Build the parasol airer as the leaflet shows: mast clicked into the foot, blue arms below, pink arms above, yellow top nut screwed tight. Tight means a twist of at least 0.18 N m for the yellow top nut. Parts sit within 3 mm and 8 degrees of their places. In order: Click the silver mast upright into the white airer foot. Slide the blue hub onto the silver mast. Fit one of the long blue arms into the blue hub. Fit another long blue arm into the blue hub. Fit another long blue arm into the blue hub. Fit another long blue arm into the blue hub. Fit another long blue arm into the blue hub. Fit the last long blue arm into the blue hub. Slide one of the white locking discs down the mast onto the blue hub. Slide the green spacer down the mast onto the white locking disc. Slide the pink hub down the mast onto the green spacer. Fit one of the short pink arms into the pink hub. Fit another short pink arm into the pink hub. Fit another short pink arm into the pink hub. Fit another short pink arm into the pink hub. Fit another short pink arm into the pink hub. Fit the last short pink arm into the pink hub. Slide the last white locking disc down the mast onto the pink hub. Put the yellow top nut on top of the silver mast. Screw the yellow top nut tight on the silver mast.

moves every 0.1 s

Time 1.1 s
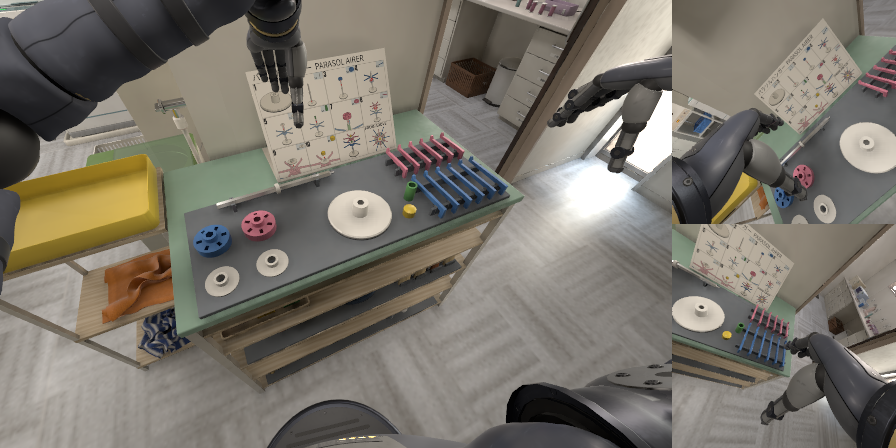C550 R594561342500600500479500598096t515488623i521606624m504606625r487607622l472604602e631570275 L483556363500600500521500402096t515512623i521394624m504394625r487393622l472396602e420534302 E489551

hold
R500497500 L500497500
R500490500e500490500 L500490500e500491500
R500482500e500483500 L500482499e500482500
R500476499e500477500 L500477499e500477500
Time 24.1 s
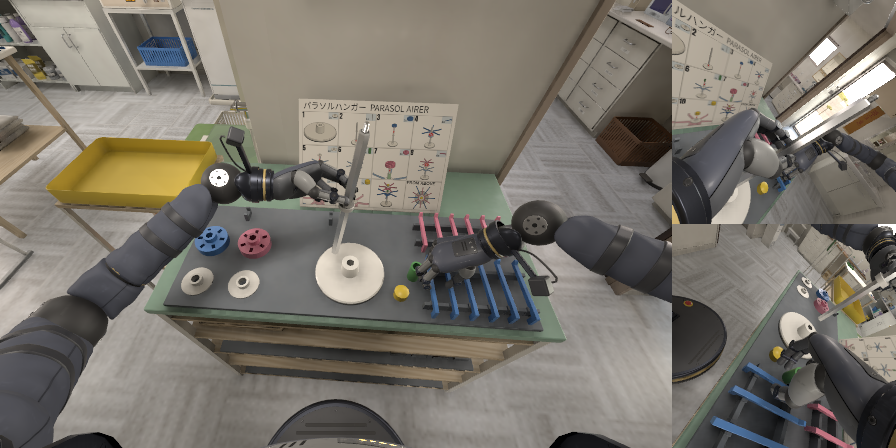C551 R556635320500600500400500506030t515524624i523570625m506569625r490541566l478539560e633571266 L506590340586510450450495414010t514465624i524441626m505440625r490457556l478459551e402603285 E500551

L510505488499500487500
L505503494499500494500
hold
hold
hold
L500501500500500499500
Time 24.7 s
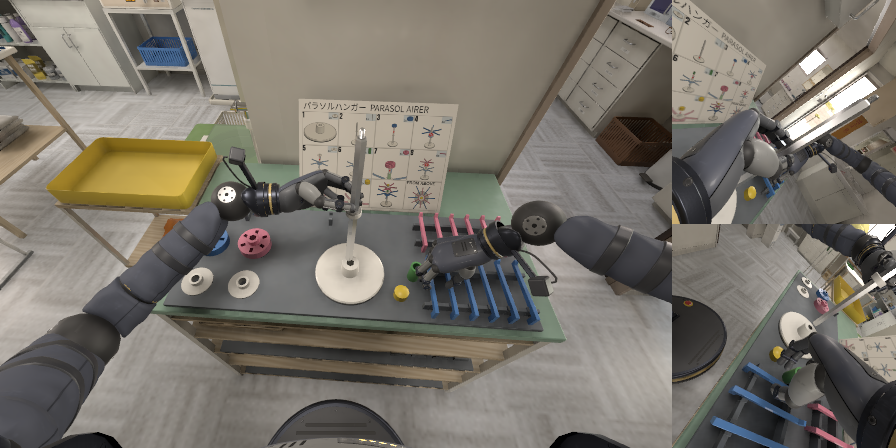C551 R556635320500600500400500506030t515524624i523570625m506569625r490541566l478539560e633571266 L508591337586503450450498413010t514465624i524441626m505440625r490457556l478459551e405609280 E500551

L500503499
L500504499
L500503500
L500504500499500499500
L500505500
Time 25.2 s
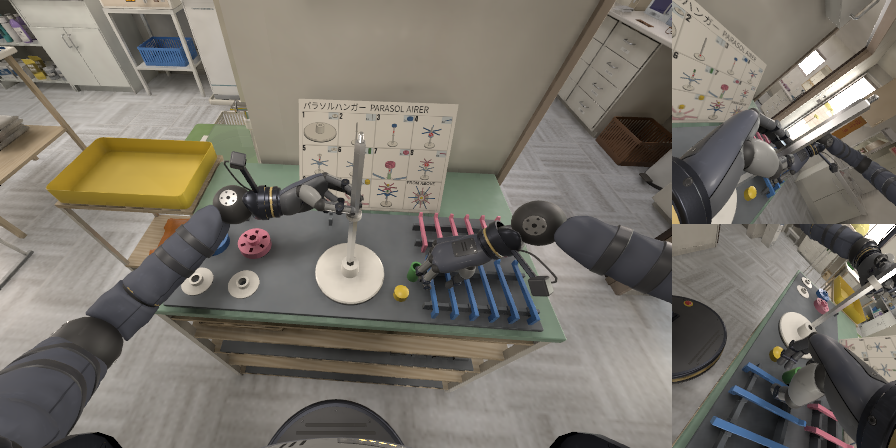C551 R556635320500600500400500506030t515524624i523570625m506569625r490541566l478539560e632571266 L508592337586502450450499414010t514465624i524441626m505440625r490457556l478459551e406611279 E500551

L500504500
L500503500
hold
hold
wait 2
L500501500
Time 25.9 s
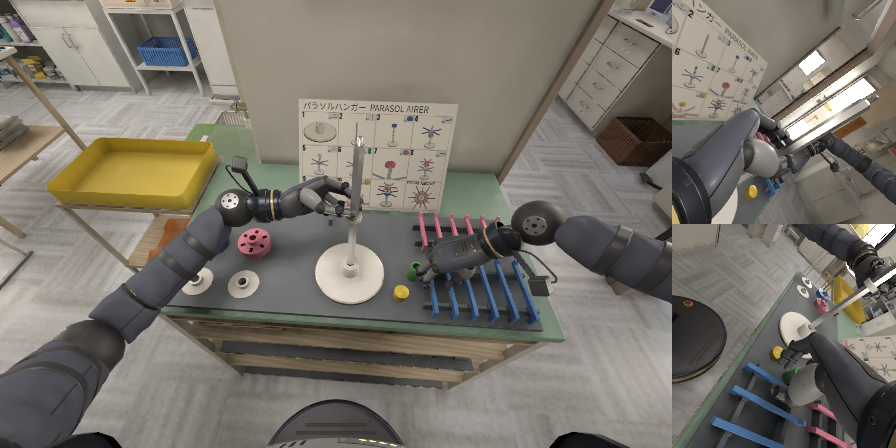C551 R556635320500600500400500506030t515524624i523570625m506569625r490541566l478539560e632571266 L508594337587501450450498413010t514465624i524441626m505440625r490457556l478459551e406611278 E500551

L500502500500500499500
L500502500
L500502499
L500503499
L500503499
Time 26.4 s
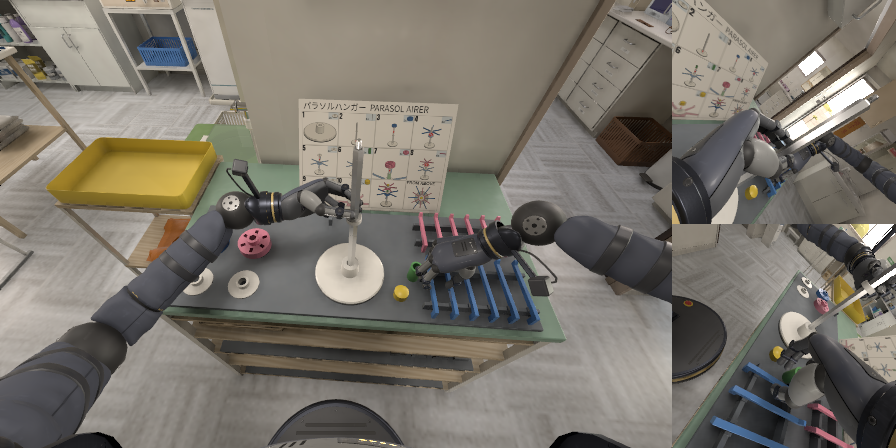C551 R556635320500600500400500506030t515524624i523570625m506569625r490541566l478539560e632571266 L508595337587500450450499413010t514465624i524441626m505440625r490457556l478459551e407612277 E500551

L500503500
L500502500
hold
hold
L500506500
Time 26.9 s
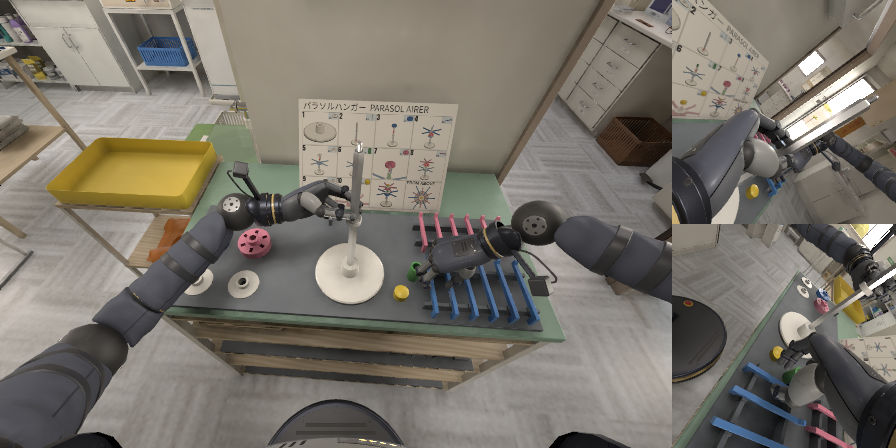C551 R556635320500600500400500506030t515524624i523570625m506569625r490541566l478539560e632571266 L508596337587500450450499413010t514465624i524441626m505440625r490457556l478459551e407613277 E500551

L500513500
L499517500500499500500
L499518500
L500516500
L500511500
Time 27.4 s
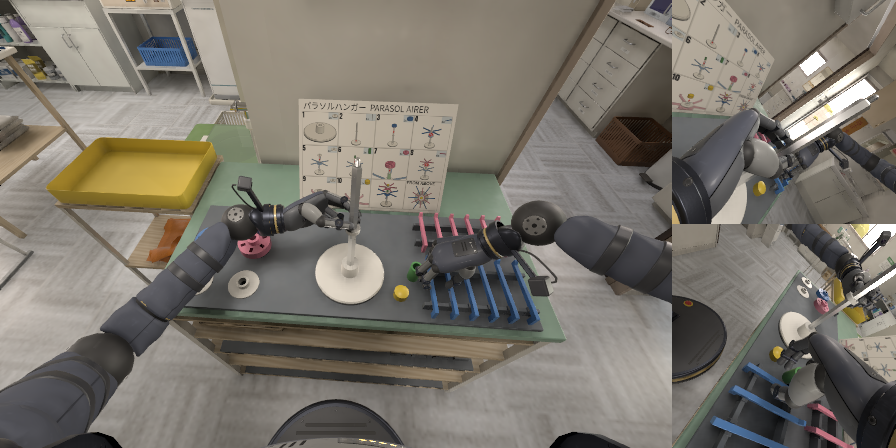C551 R556635320500600500400500506030t515524624i523570625m506569625r490541566l478539560e633571266 L508604338587499451451499413010t515465624i524441626m505440625r490457556l478459551e410616275 E500551

L500512500
L500513500i497516493m500514494
hold
hold
hold
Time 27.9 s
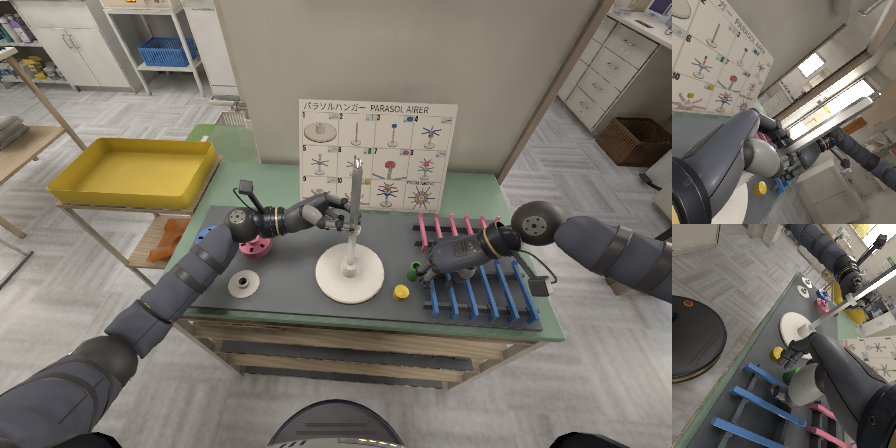C551 R556635320500600500400500506030t515524624i523570625m506569625r490541566l478539560e633571266 L508605338587499451451500413010t519466624i525441625m506440625r490457556l478459551e411617275 E500551

L500505500
L500501500
L500498500
L500496500
L500496500
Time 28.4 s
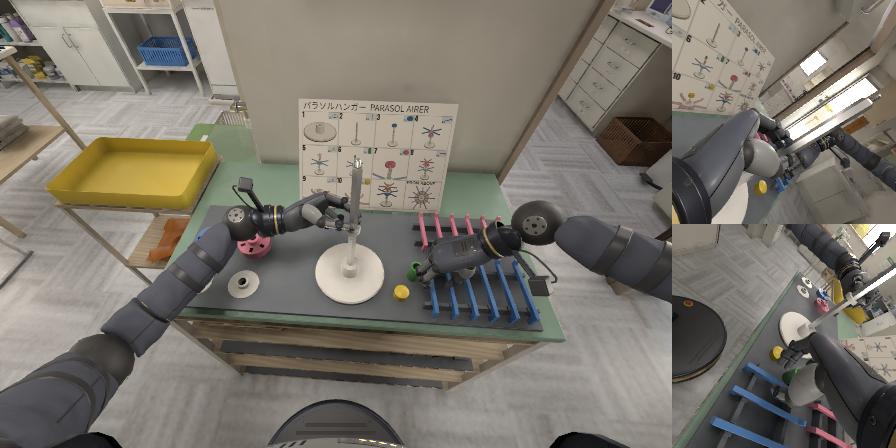C551 R556635320500600500400500506030t515524624i523570625m506569625r490541566l478539560e632571266 L508604337587500451451499413010t517466624i524441625m506440625r490457556l478459551e410616274 E500551

hold
Lt503471487i497515494m499514493
hold
Lt502478491i498511496m500511495
L500498500t501492498i499504499m501504499
L500499500t500501500i500499500m501499500
L500500500t501502500i500498500m500498500
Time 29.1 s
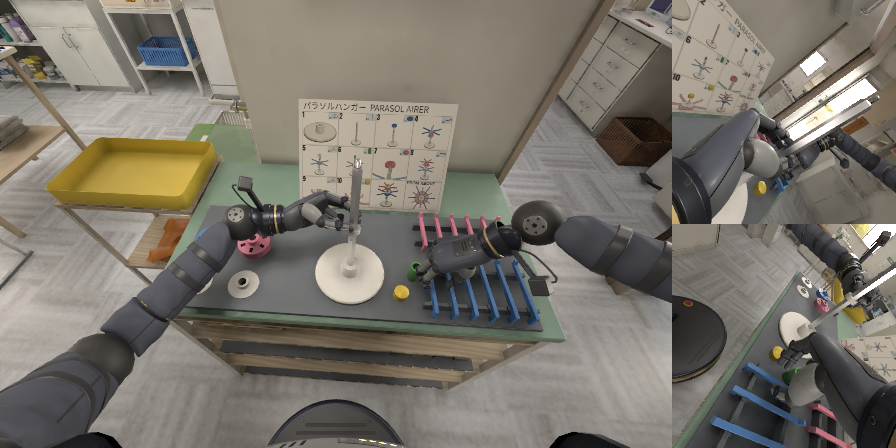C551 R556635320500600500400500506030t515524624i523570625m506569625r490541566l478539560e633571266 L508604337587500451451499413013t515468625i524440626m506439626r490457556l478459551e410616274 E500551

L498502500t501502500i500496500m500496500
L490503505t501503500i500496500m500496500
L480503510t500511500i500489500m500489500r500500503l500500503
L467505514502499503500t499518500i500482500m500482500r500501504l500501503
L456509515504498507500t499524500i500476500m500476500r500502507l501502506e478487499
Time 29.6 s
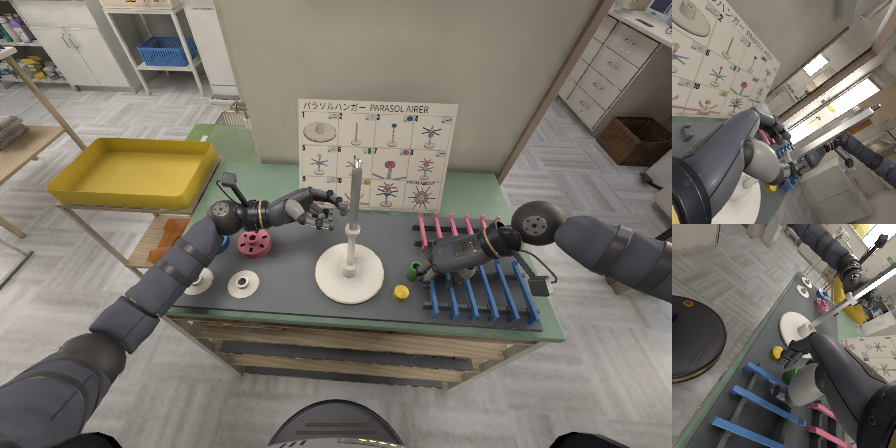C551 R556635320500600500400500506030t515524624i523570625m506569625r490541566l478539560e632571266 L497606342587504452452499412042t516482625i524424626m506424626r490458559l478459553e407614274 E500551

L450514513505497510500t499526500i500474500m500474500r500501504l500501503e472484497
L448517511507496512500t500522500i500477500m500477500r500499503e472484493
L447518510507496513500t500516499m500485499r500500502l500500502
L447519510507496513500
L448519509506497513500
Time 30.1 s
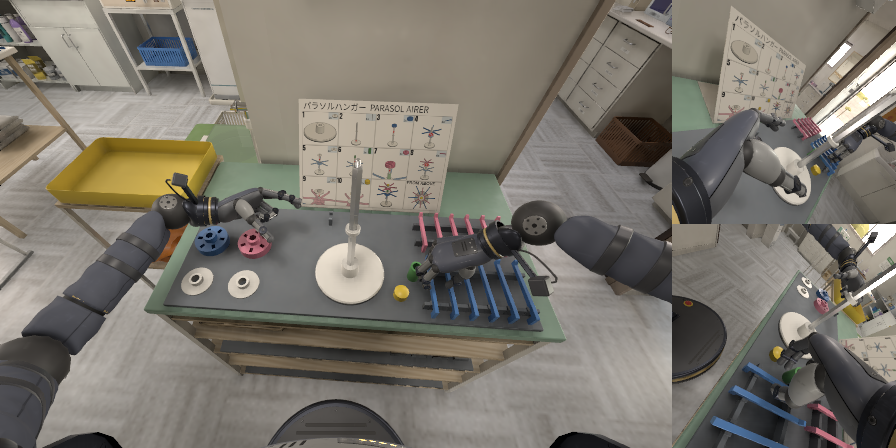C551 R556635320500600500400500506030t515524624i523570625m506569625r490541566l478539560e633571266 L468616348587529460459499409096t515509624i524397625m506397625r490459564l478460558e393606270 E500551

L448520509506497513500r500500502l500500502
L448520510506496513500r500500502
L449521509506496513500r500501501
L449521509506496513500r500501501l501501501e487487497
L450522509505496514500
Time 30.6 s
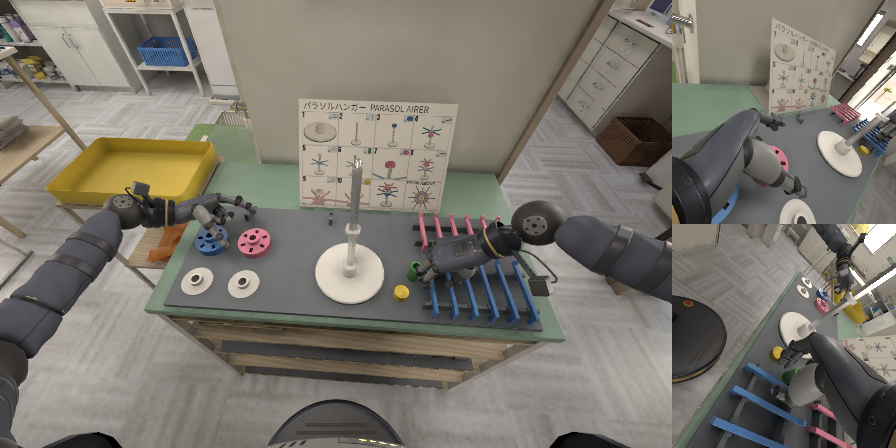C551 R556635320500600500400500506030t515524624i523570625m506569625r490541566l478539560e633571266 L440629354579553471465500406096t515510624i524397625m506397625r490460566l479461560e385600267 E500551

L451523510505496514500
L452524510505496514500
L455524510505496514500
L460523509504496514500
L471517507503497511500
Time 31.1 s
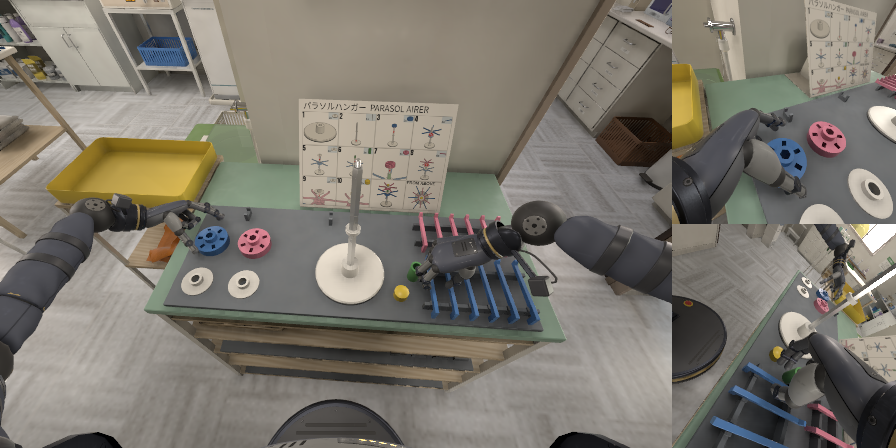C551 R556635320500600500400500506030t515524624i523570625m506569625r490541566l478539560e633571266 L415642359565574481472499404096t515510624i524397625m506397625r490460566l479461560e383596268 E500551

L482511504502498507500
L492505502
L498501501501500501500
hold
hold
hold
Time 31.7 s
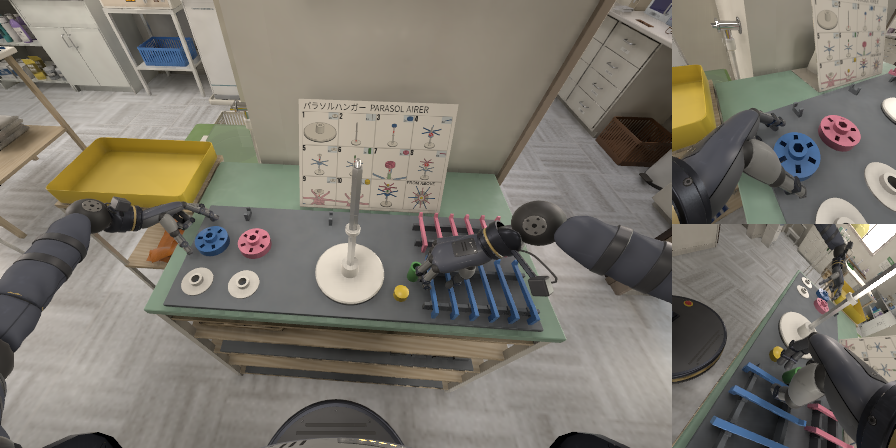C551 R556635320500600500400500506030t515524624i523570625m506569625r490541566l478539560e632571266 L412644360562577483473500404096t515510624i524397625m506397625r490460566l479461560e383596268 E500551

Li498499500m500507500
Lt500501499i496498499m499532494
Lt500502499i493498499m499553472
Lt500503499i493498498m500549455
Li497497499m500527461
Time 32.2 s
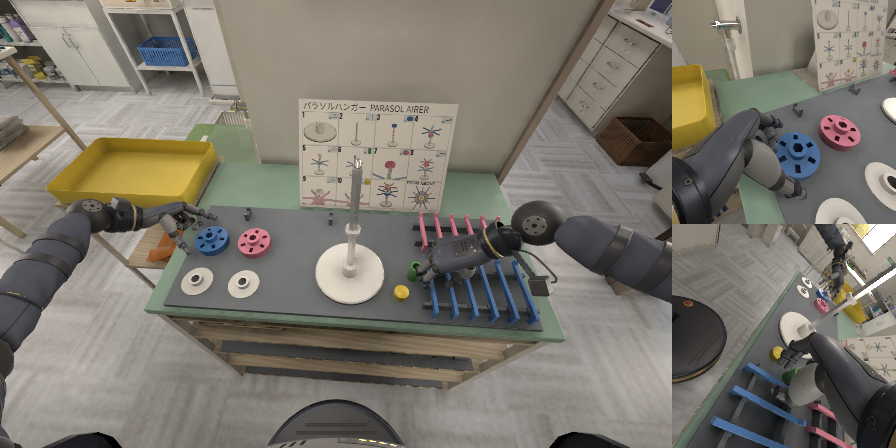C551 R556635320500600500400500506030t515524624i523570625m506569625r490541566l478539560e632571266 L412644360562577483473500404072t515512623i517397625m505453590r490460566l479461560e383596268 E500551

Li498497499m500507478
Li498497499m501502491
Lm501501495
hold
hold
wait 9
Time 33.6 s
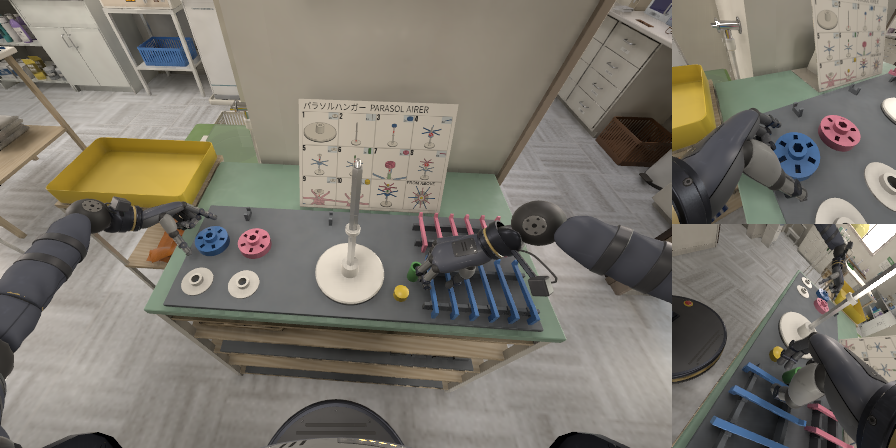C551 R556635320500600500400500506030t515524624i523570625m506569625r490541566l478539560e632571266 L412644360562577483473500404072t515513623i515395624m507456575r490460566l479461560e383596268 E500551

L507509498t500490501i500504501
L514517496t500483502i500512502
L513516496t500484501i500512501
L506508498t500494500i500508499
L503504499t500496500i500497499
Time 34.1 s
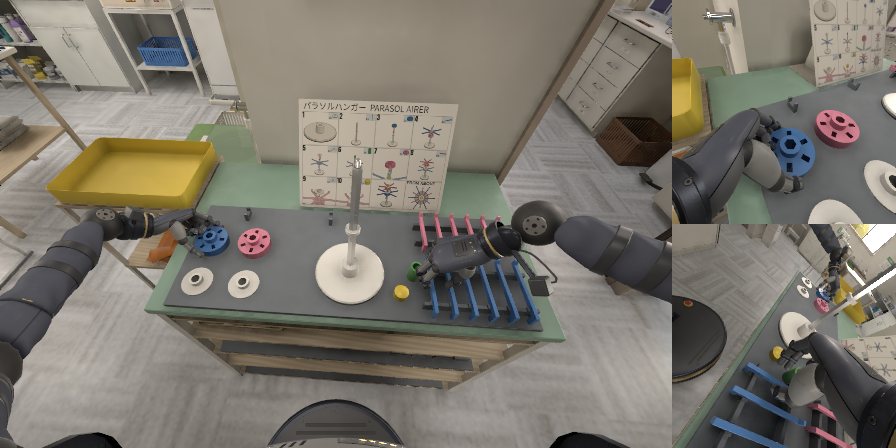C551 R556635320500600500400500506030t515524624i523570625m506569625r490541566l478539560e632571266 L416650359562577483473500404054t515500624i515406626m507456575r490460566l479461560e384599267 E500551

Lt500489501i500503501m500500497r500500498l500500498
Lt501481501i501512503r500500497
Lt500481501i501516503m500500497l501500497
Lt500478499i501518501m500500497r500500497l501499497
Lt500479499m500500497r500500497
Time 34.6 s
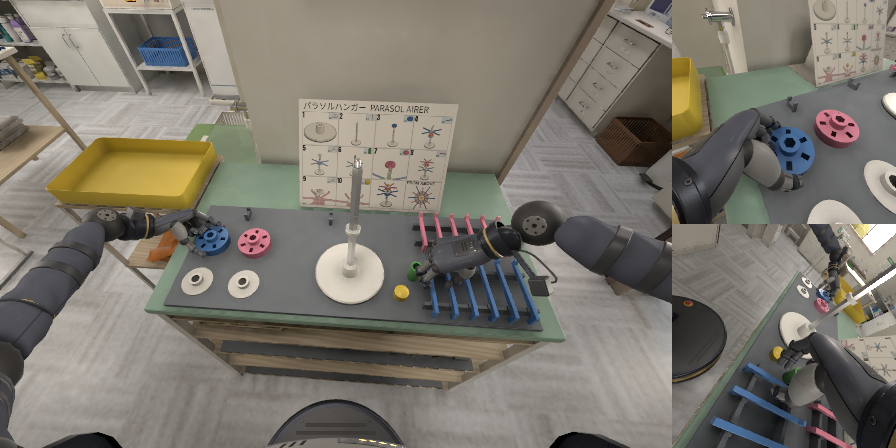C551 R556635320500600500400500506030t515524624i523570625m506569625r490541566l478539560e633571266 L416650359562577483473500404052t515498625i515405627m507456571r490460563l479461557e384599267 E500551

Lm500500497r500500497l500500497
L500499500m500500497r500500497l500500498
L500495500m500500497r500500497l500500498
L501488500e493493498
L506480499t502480500m500500497r500499498l500499498e490489496
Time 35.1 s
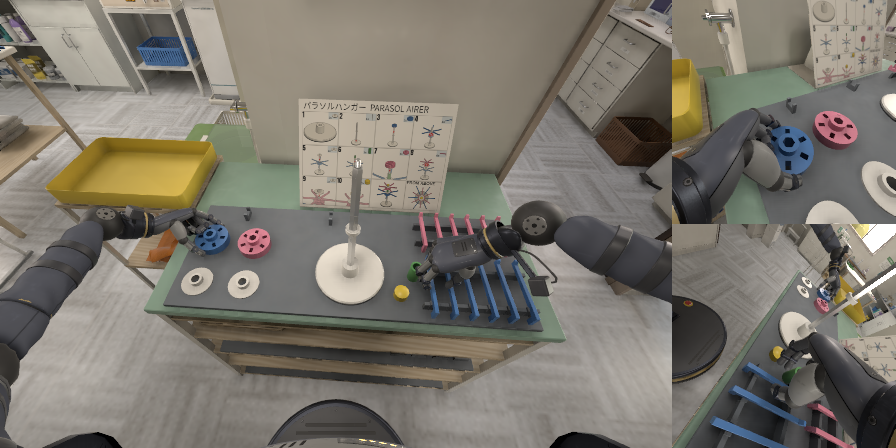C551 R556635320500600500400500506030t515524624i523570625m506569625r490541566l478539560e633571266 L417648358562577483473500404051t514497624i515405626m507456566r491460559l479460553e383597266 E500551

L510475497
L510478497
L508486498m500499498r499499499l500499499
L504493499
hold
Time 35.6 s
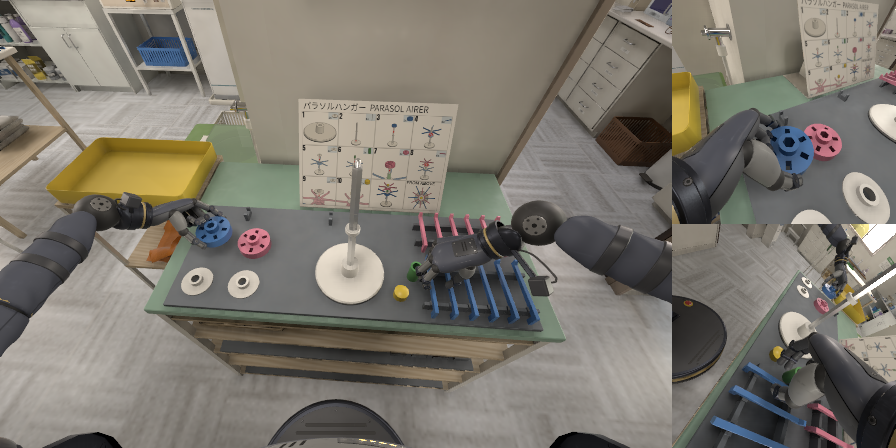C551 R556635320500600500400500506030t515524624i523570625m506569625r490541566l478539560e632571266 L421639358562577483473500404051t515497625i515405626m507455563r490459557l478459552e380594264 E500551

Lr500499499l500499499
hold
L502499500
L505493499
L511485498
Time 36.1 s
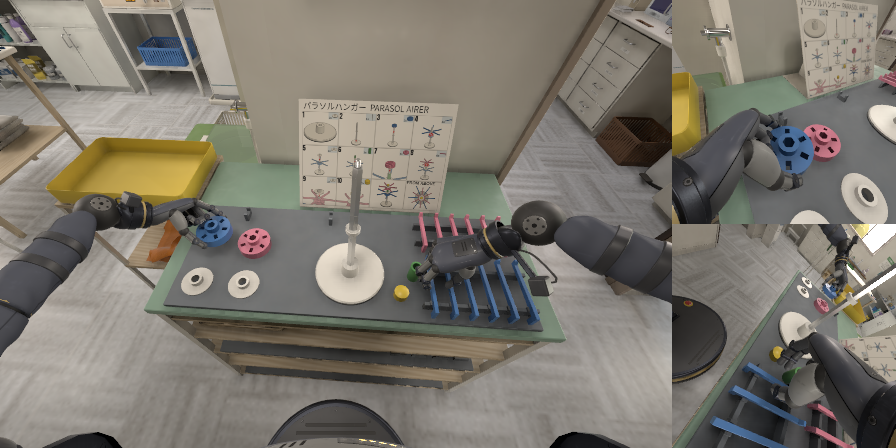C551 R556635320500600500400500506030t515524624i523570625m506569625r490541566l478539560e633571266 L422638357562577483473500404051t515497625i515405626m507455563r490458556l478458551e379593264 E500551

L520471495
L529459493
L534453492
L537451492
L538450492
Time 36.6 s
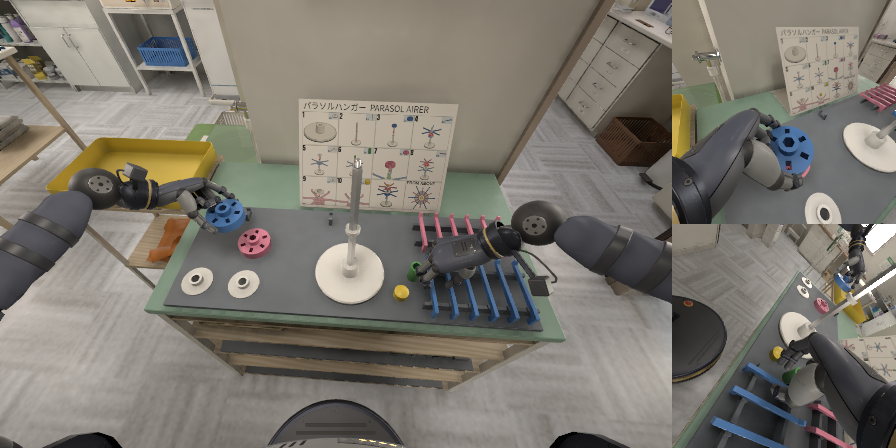C551 R556635320500600500400500506030t515524624i523570625m506569625r490541566l478539560e632571266 L437617354562577483473500404052t515497625i515405626m507455563r490458556l478458551e375587264 E500551

L538450492
L539451491
L540452491499501500500
L540452491
L540452491
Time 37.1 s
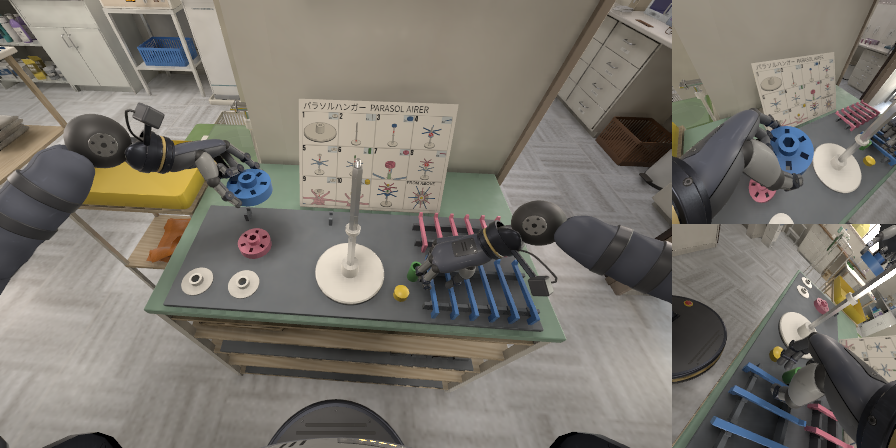C551 R556635320500600500400500506030t515524624i523570625m506569625r490541566l478539560e633571266 L459590350561577482473499404052t515497625i515404626m507455563r490458556l478458551e378582274 E500551

L540453490
L541453490e518485534
L543454489
L544456489
L547460488
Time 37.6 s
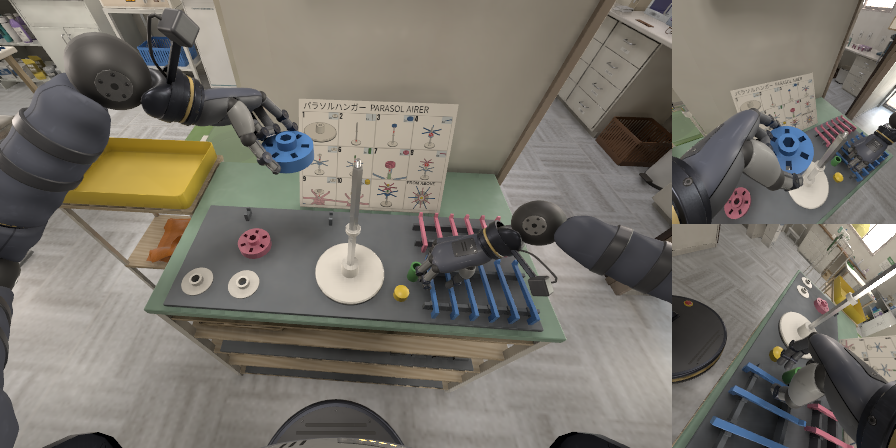C551 R556635320500600500400500506030t515524624i523570625m506569625r490541566l478539560e633571266 L482565344561577482473499404052t515497625i515404626m507455563r490458556l478458551e389574293 E500551

L548465487
L549481485
L546497485500501500500
L533508488
L517512493
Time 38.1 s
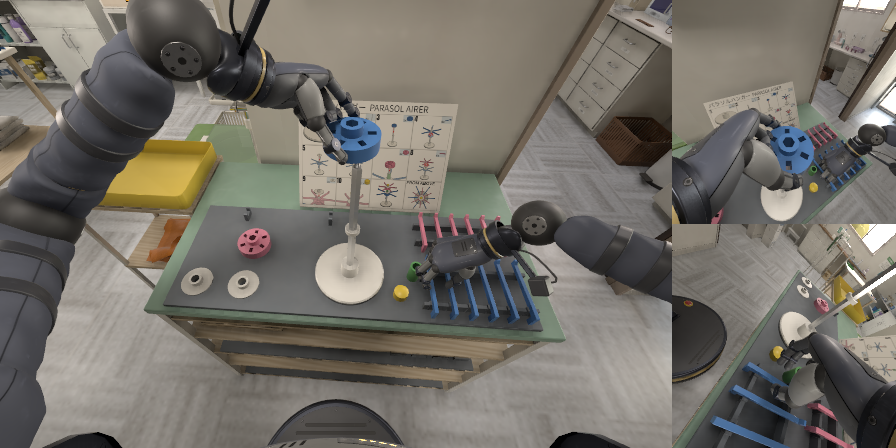C551 R555635320500600500400500506030t515524624i523570625m506569625r490541566l478539560e632571266 L506558337561577482472499404051t515496625i515404626m507455563r490458556l478458551e405568307 E500551

L506509497
hold
hold
hold
L500503500
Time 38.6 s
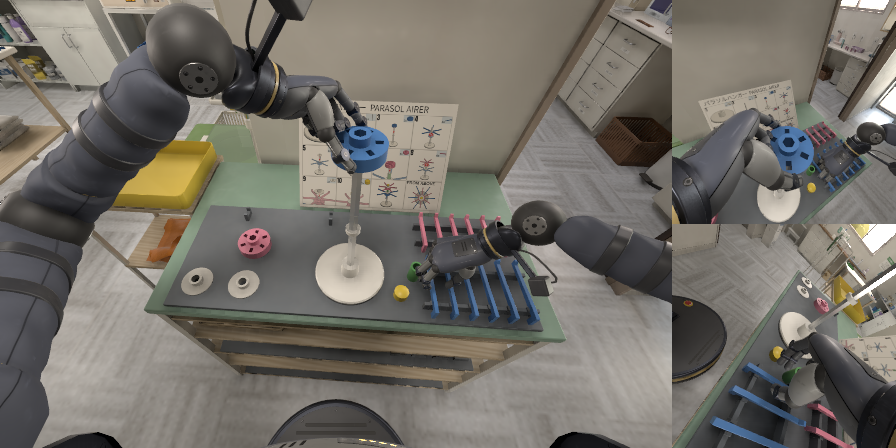C551 R556635320500600500400500506030t515524624i523570625m506569625r490541566l478539560e632571266 L507560337561577482472499404052t515497625i515404626m507455563r490458556l478458551e406570307 E500551

L500507500500501501500t502481499r500499499
L499510500
L499510500500501500500
L500508500i500520502
L500506500
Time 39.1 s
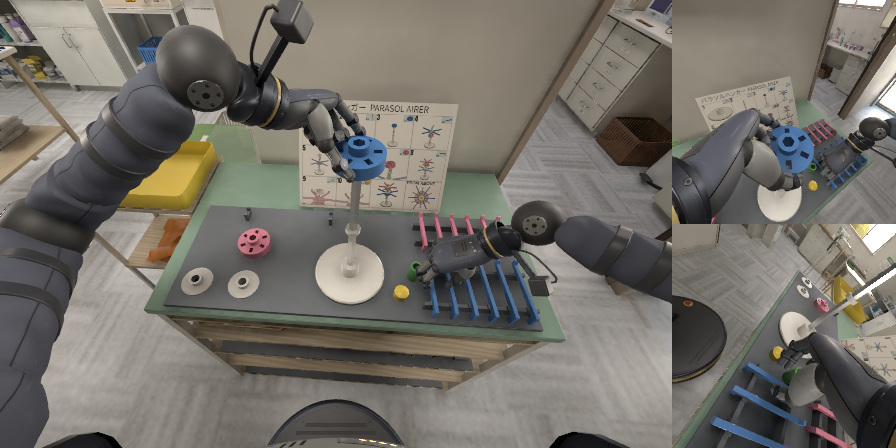C551 R556635320500600500400500506030t515524624i523570625m506569625r490541566l478539560e633571266 L507565337560577481471499404051t516496625i515404626m507455563r490457555l478458551e405573306 E500551

L500505499
L500505499
L500505500
L500505500
L500503500
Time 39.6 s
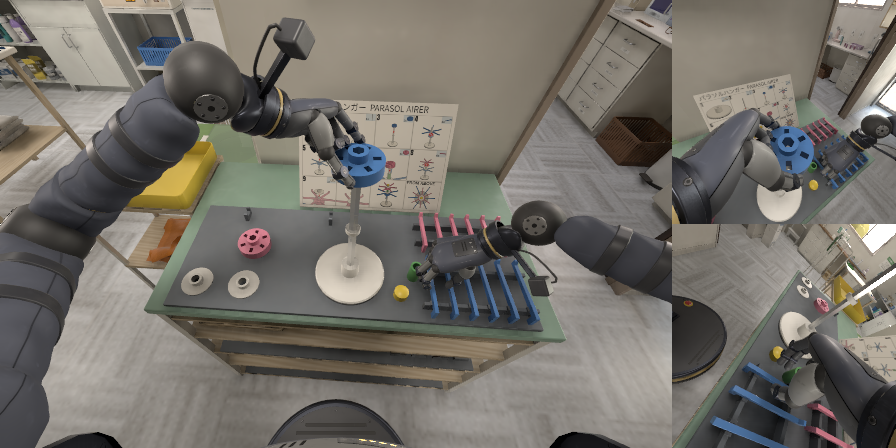C551 R556635320500600500400500506030t515524624i523570625m506569625r490541566l478539560e633571266 L508568337560577481471499404051t516497624i513405626m507455563r490457555l478458551e405575305 E500551

hold
Lt499480500i502518502
hold
L500501500
L500507500
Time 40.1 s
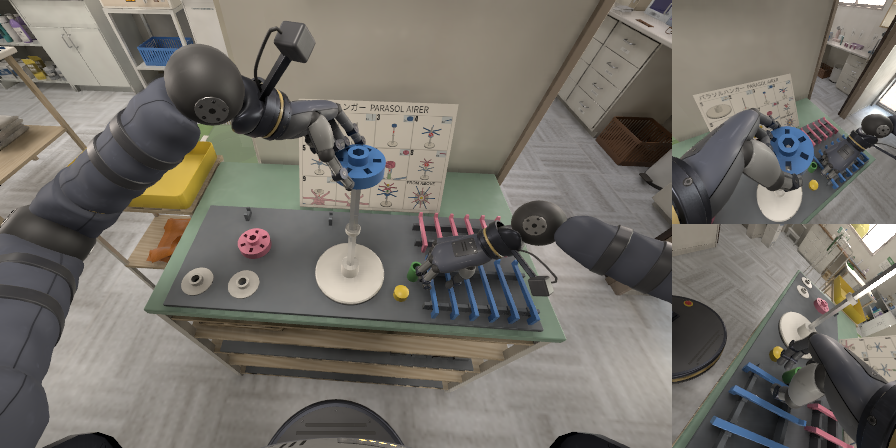C551 R556635320500600500400500506030t515524624i523570625m506569625r490541566l478539560e633571266 L507568337560577481471499404051t515497625i514406626m507455563r490457555l478458551e405575305 E500551

L500514500
L500522500501500501500
L500528500
L500530500
L500530500500501500500t502480499
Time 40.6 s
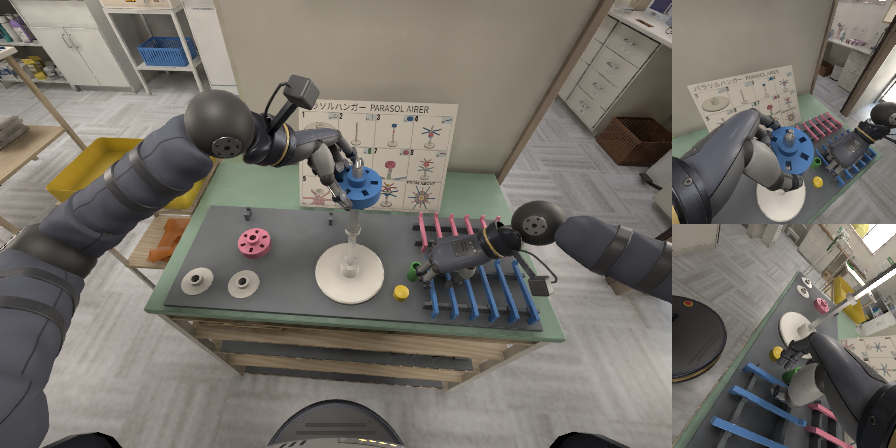C551 R556635320500600500400500506030t515524624i523570625m506569625r490541566l478539560e632571266 L507580337560578481471500404052t514497625i515406626m507455563r490457555l478458551e403582301 E500551

L500531500501501501500e494513490
L500531500e495512490
L500531500
L500530500
L500526500501500501500
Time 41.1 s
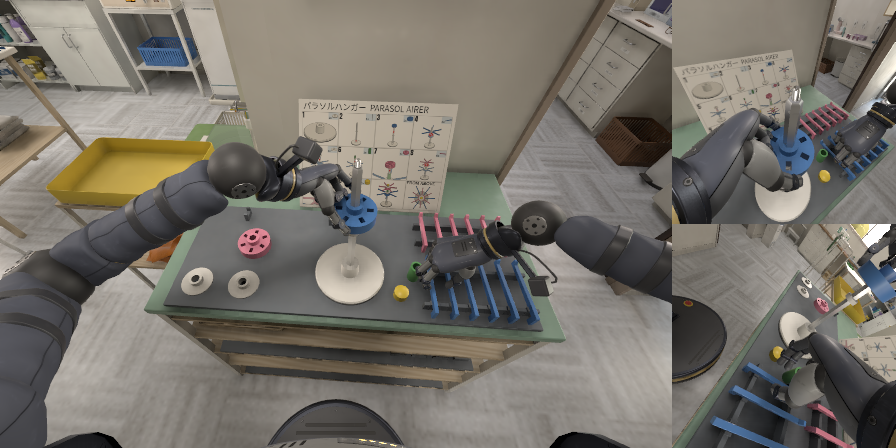C551 R556635320500600500400500506030t515524624i523570625m506569625r490541566l478539560e633571266 L507597337559579481470500405052t515497624i515406626m507455563r490457555l478458551e401589295 E500551

L501521500
L500514499
L500508499
L500504500
hold
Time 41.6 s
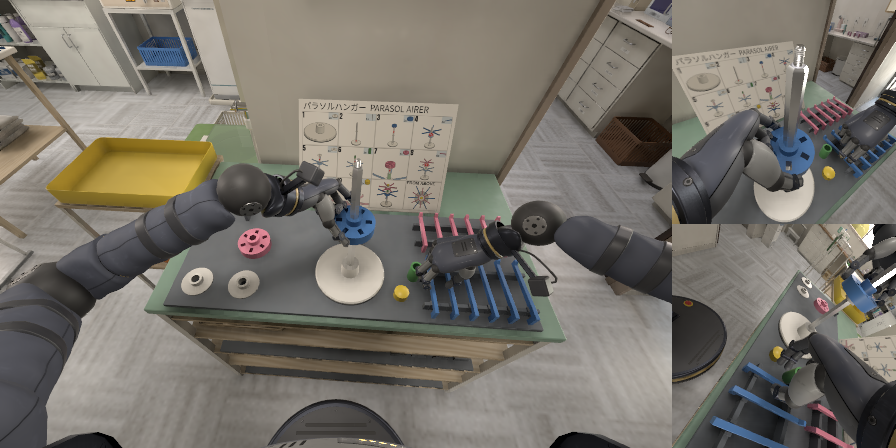C551 R556635320500600500400500506030t515524624i523570625m506569625r490541566l478539560e633571266 L507604337558579482470501405052t515497624i515406627m507455563r490457555l478458551e400593293 E500551

hold
L501501500
R500501500t500505500i500496500m500496500
R500508500t500506500i500495500m500495500
R500515500t500506500i500495500m500495500
R499518500t500505500i500495500m500495500
